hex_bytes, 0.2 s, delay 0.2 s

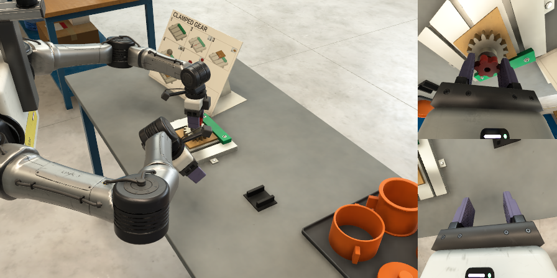R -42 795 904, 48 85 24, 44 0 -90, 58. L -43 848 1214, -1 100 0, 23 1 97, 46. Base. Camera 936, 0 61 79, 100 0 0

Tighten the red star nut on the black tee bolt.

8008008008008008006297FA80B7F67F2817D9C8B9800800800
